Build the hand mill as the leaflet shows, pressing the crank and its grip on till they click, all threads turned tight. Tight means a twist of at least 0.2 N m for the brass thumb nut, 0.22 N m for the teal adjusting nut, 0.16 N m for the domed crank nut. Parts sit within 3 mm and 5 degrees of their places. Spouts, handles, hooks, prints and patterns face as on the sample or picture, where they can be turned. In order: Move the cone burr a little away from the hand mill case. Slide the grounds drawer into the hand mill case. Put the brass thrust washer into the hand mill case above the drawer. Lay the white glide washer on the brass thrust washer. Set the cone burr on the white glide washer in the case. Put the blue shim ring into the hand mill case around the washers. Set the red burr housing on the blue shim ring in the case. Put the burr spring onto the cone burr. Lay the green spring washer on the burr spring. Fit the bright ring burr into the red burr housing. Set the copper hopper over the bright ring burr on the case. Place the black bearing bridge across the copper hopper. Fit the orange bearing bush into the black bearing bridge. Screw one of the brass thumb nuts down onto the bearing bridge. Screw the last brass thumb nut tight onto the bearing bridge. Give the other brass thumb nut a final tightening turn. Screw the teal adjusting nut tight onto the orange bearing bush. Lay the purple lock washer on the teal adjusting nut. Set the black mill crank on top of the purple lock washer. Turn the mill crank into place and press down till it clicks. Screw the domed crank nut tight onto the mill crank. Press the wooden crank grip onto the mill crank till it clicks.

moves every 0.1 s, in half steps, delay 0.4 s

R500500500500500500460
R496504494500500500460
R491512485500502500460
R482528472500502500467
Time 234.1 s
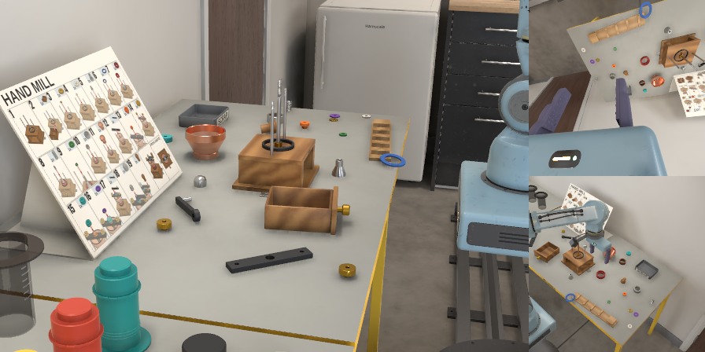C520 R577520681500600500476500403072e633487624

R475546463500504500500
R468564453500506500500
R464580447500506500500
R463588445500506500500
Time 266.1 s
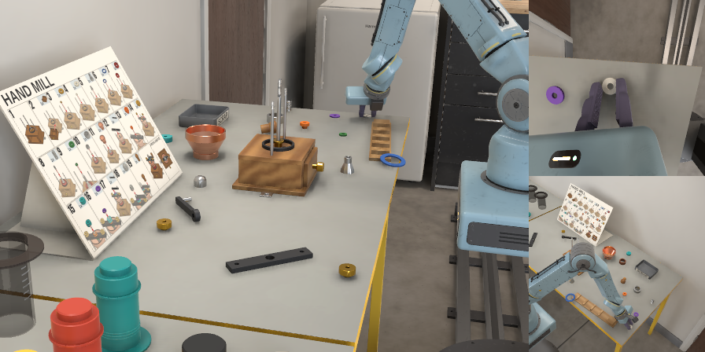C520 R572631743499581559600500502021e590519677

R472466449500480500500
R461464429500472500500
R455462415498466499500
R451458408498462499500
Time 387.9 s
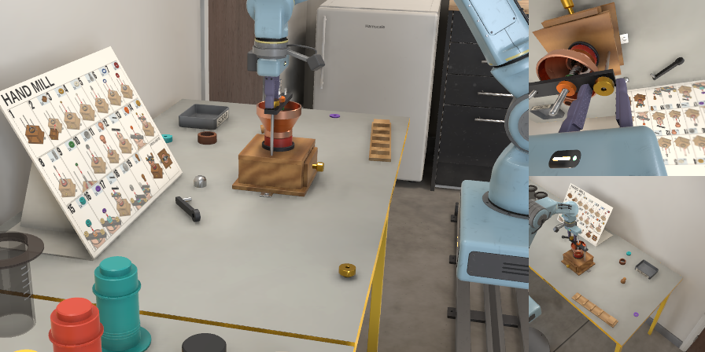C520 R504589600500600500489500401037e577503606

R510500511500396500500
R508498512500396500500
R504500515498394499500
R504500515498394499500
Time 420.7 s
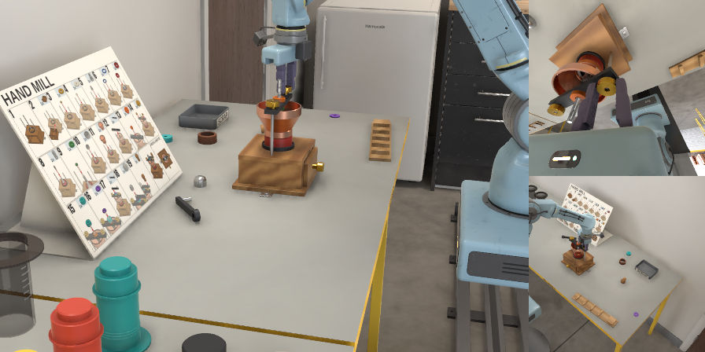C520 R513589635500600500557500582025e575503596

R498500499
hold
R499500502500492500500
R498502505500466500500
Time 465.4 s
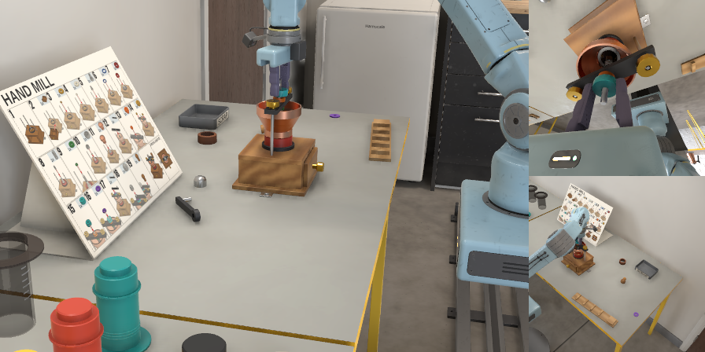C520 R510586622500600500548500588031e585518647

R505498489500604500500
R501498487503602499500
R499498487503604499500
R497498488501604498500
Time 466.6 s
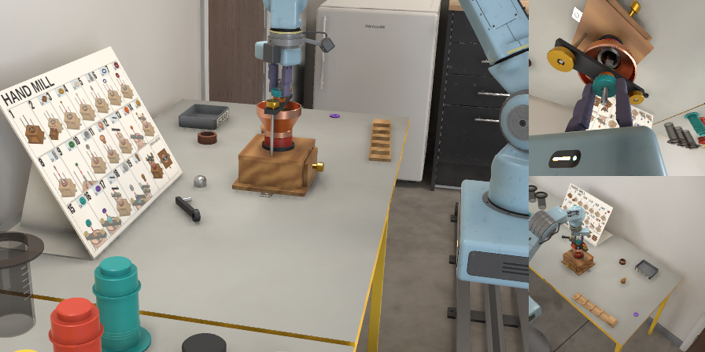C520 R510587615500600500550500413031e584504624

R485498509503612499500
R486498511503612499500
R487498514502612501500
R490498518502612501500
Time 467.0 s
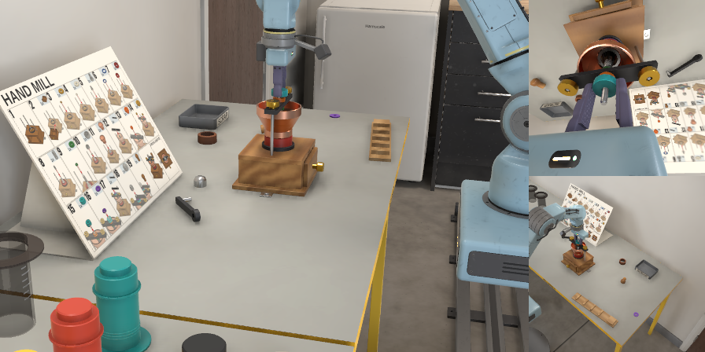C520 R507587614500600499470499405031e581504618

R495498517500612500500e493500486
R496498518502614501500e495500487
R501498518503612499500
R504498517501614498500
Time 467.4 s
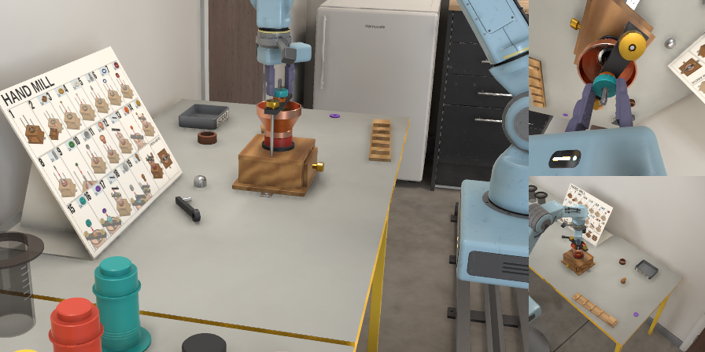C520 R504587617500600500409500459031e579503613

R506498516500614500500
R509498515502612501500
R510498511502612501500
R512498507502608501500e505492483
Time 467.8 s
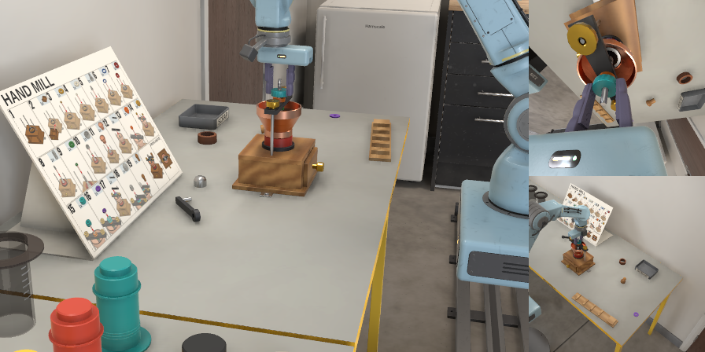C520 R504587620500600500409500541031e578503609

R510496507502592501500
R508496506500570500500
R505496504500538500500
hold
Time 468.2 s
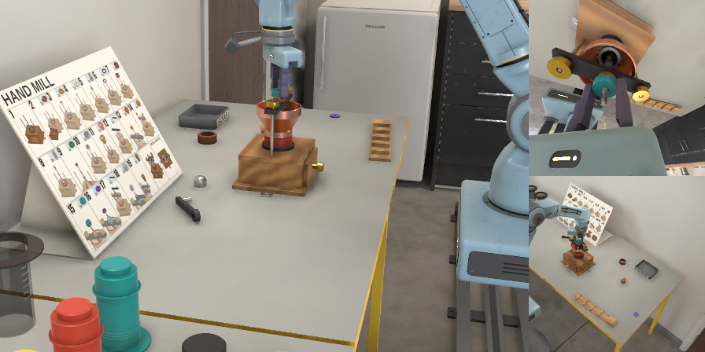C520 R507587622500600500471500596031e578502604

hold
R499496506502500501513
hold
hold
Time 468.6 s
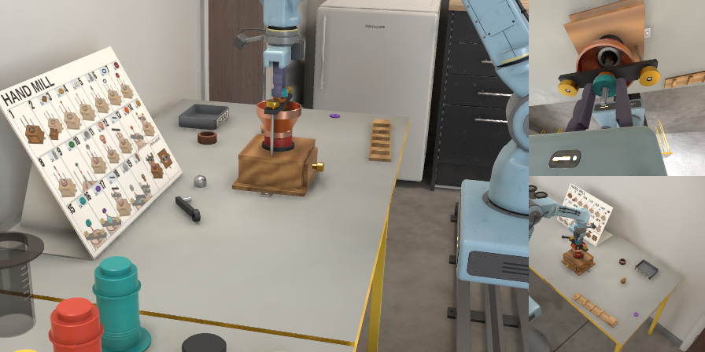C520 R509587622500600499522500598031e579501601

hold
R498502499500492500500
R497504501500468500500
R494504504500442500500
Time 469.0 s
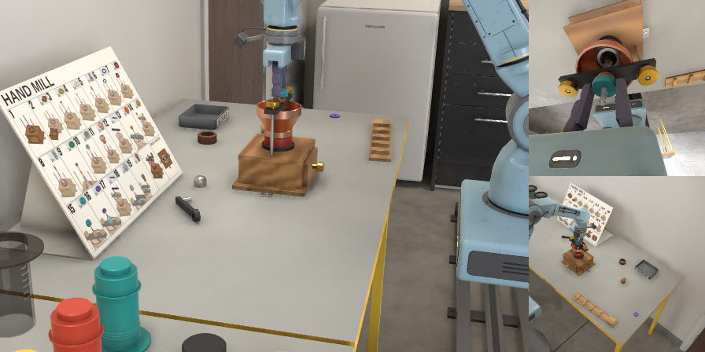C520 R509586623500600500523500597037e579501601

R487502501500416500500
R482500496498398499500
R482502492499390497500
R482502490500390500500
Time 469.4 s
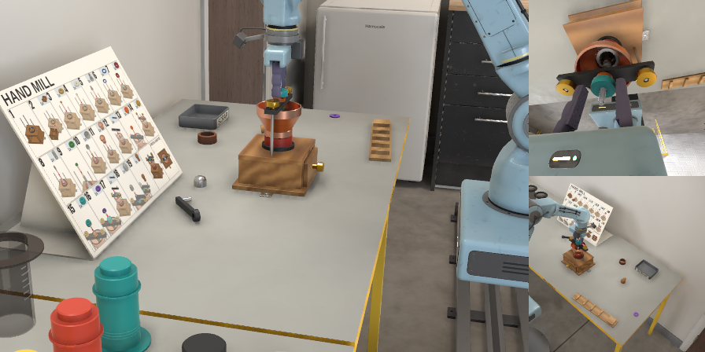C520 R508587623500600500513500599044e579501602

R485500485500388500500e498508525
R492500483500390500500
R495500482500390500500
R495500481500390500500
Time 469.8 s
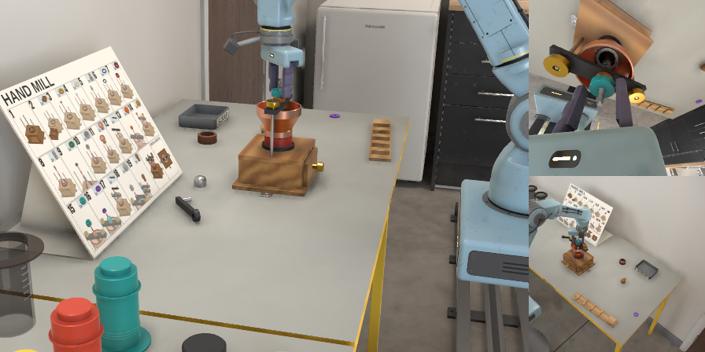C520 R505587622500600500445500584044e577502606

R500500480500390500500
R506500481500388500500
R512498483500390500500e512500523
R513500486500390500500
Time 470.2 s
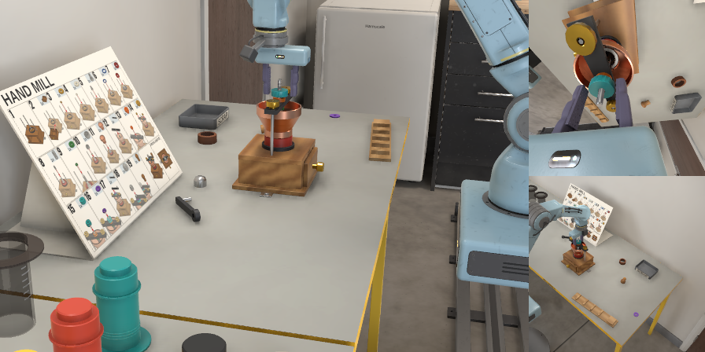C520 R503587619500600500401500514044e577504611

R516500489498390499500
R517500490498390499500
R519500495500390500500
R520500500499388502500e518500528
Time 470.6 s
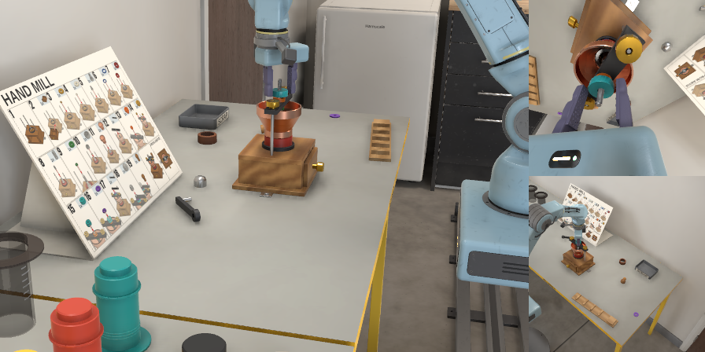C520 R504587615500600500423500437044e579504614

R518500504499392502500e519502532
R518500508500394500500e517504531
R516500509500394500500
R513500515500394500500
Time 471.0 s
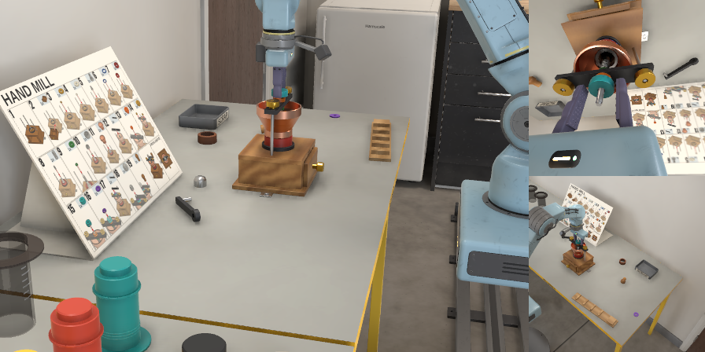C520 R508587613500600500494500400044e582504619

R512500518500396500500
R508500517500396500500e511514540
R504500517498396499500e507522549
R500500520498398499500e503524547
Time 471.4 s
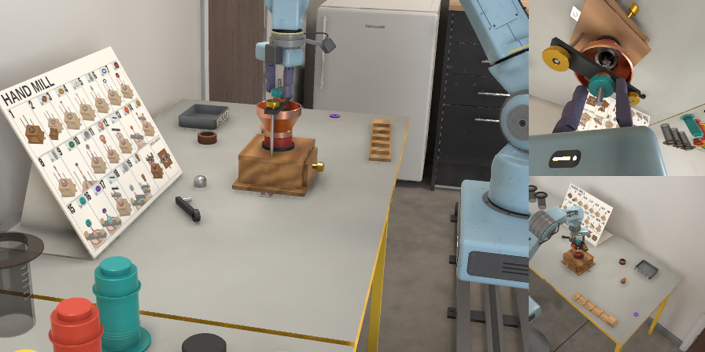C520 R511587614500600500568500427044e586504626

R495500517499408502500e500522535
R489500510499422502483e496520524
R489500504500448500500e494514515
R495500502500478500500
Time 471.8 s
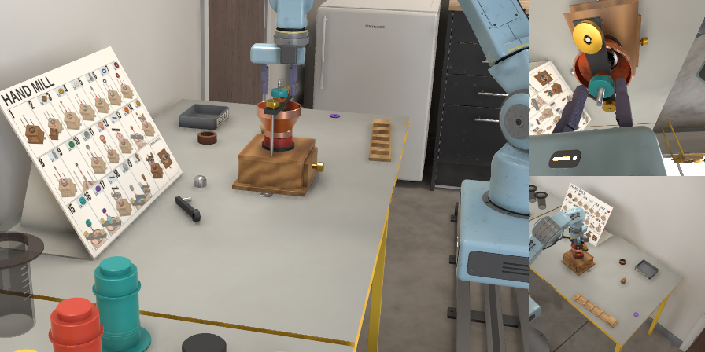C520 R513587618500600500600500497044e588507634

hold
R503500499500502500493
R503500497500520500500
R505500493500546500500
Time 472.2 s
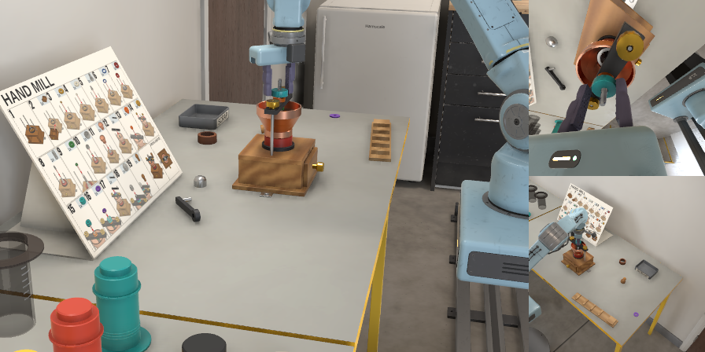C520 R511587621500600500586500551033e587511640

R507500490501572498500
R504500486501592498500
R503500484500604500500e498484471
R498500484500606500500
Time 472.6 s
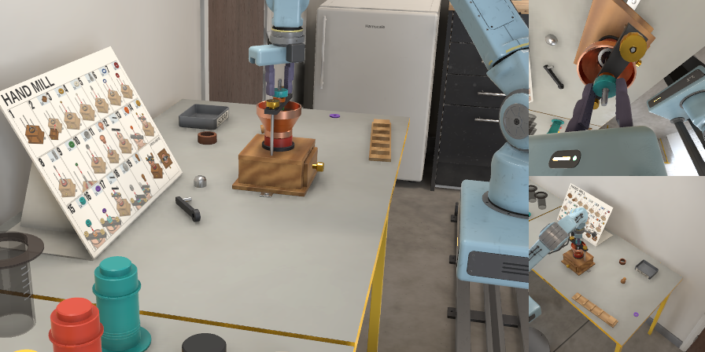C520 R511587620500600500587500549031e587511639

R496500483499604497500
R492500483501608498500
R489500486500608500500
R486500487500608500500
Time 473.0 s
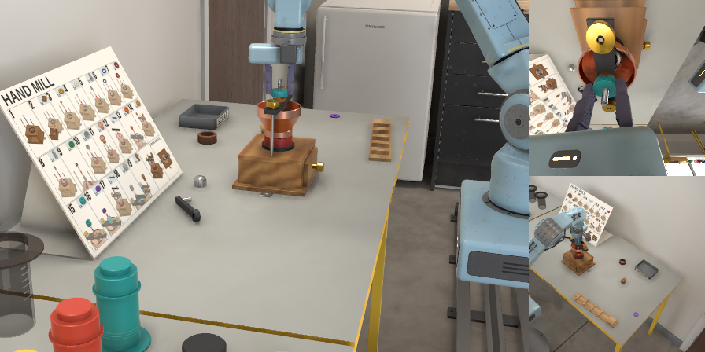C520 R512587618499600500599501487030e587508634

R484500491500608500500e484498476
R483500495500608500500
R482502496500608500500
R482502501500610500500
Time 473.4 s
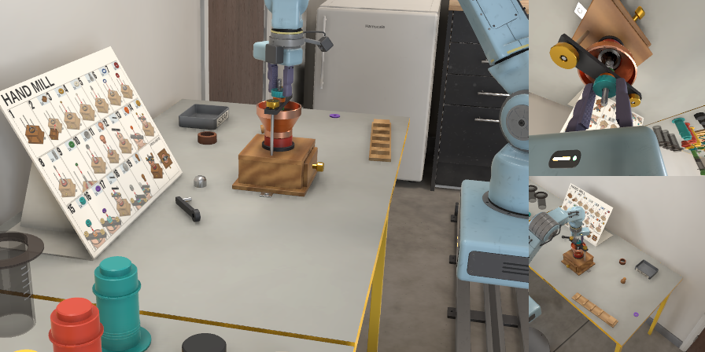C520 R510587615500600500560500420030e585505626

R481502505500612500500
R483502508500612500500
R484502511500612500500e488502484
R487502514500614500500e489502486
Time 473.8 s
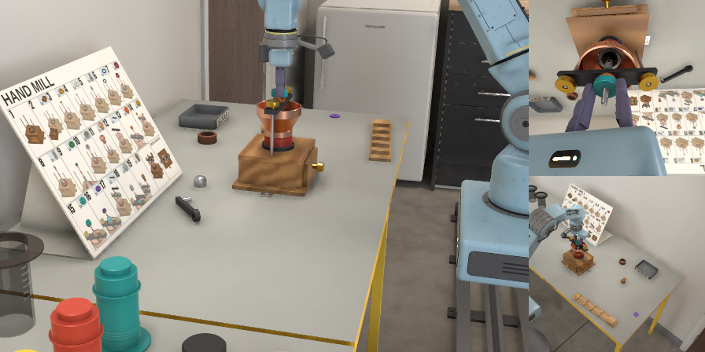C520 R508587614500600500484500401030e582504620

R491502516500614500500e490500483
R495502517500614500500e494498480
R499502517500614500500e495498481
R504502517501614498500e497496481
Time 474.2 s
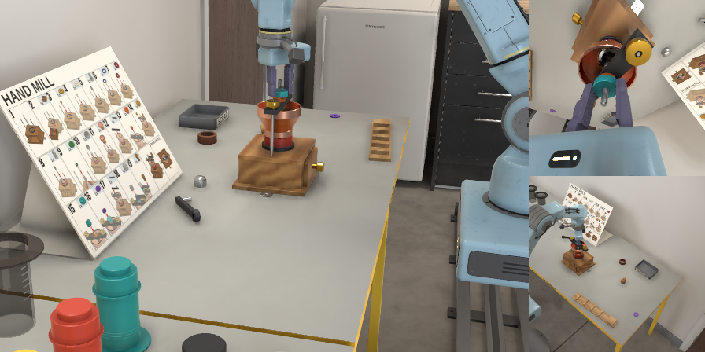C520 R505587616500600500416500446030e579504615

R508502517501616498500e498494479
R511502514501616498500e501494478
R515502511501614498500
R516502507501610498500
